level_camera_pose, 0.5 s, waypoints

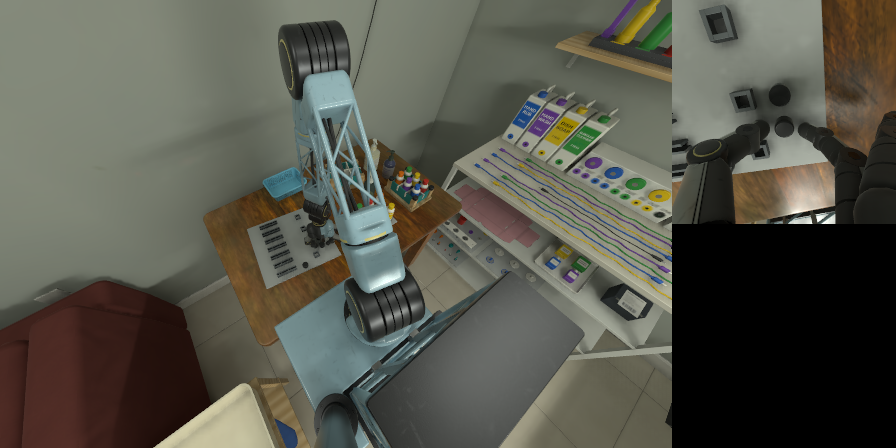R -66 917 520, 0 100 0, 97 0 24, 37, tips 0 -31 176, 30 123 158, 0 29 178, -30 124 157. Camera 948, 0 82 57, 100 0 0
R483729380500600500597500524037t500500500i500500500m500500500r500500500

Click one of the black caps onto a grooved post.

R483729380500600500597500524027t500504500i500501499m500494500
